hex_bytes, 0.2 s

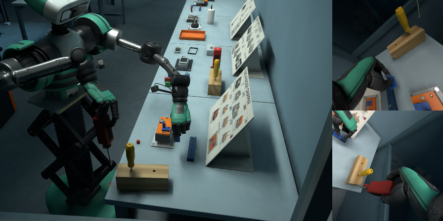R -203 589 816, -14 95 -28, 90 0 -43, 37, tips 13 18 124, 22 70 125, 7 71 126, -10 43 56, -21 37 54. L 42 770 975, 1 100 -1, 1 1 100, 0, tips 15 -35 124, 16 -57 126, 7 -44 66, -9 -40 59, -20 -38 54. Base. Camera 883, 0 55 83, 100 0 0

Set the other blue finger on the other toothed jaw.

800800800800800800C4480080080080080080080080080080080080080080080082988068F8037FA61DFFF800800800800800800800800800800800800800800800800800800
